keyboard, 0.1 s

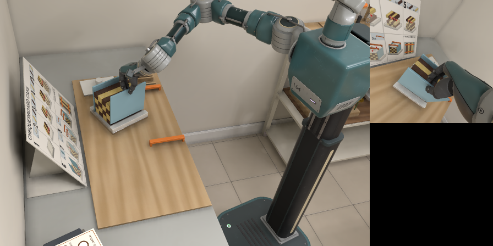R -118 945 1164, -6 100 3, -75 -6 66, 2, tips 15 36 125, 24 55 125, 7 53 125, -10 42 57, -22 41 52. Base. Camera 1128, 7 68 73, 100 -10 0

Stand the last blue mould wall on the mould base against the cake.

> f2 w1 i1 j2 x2
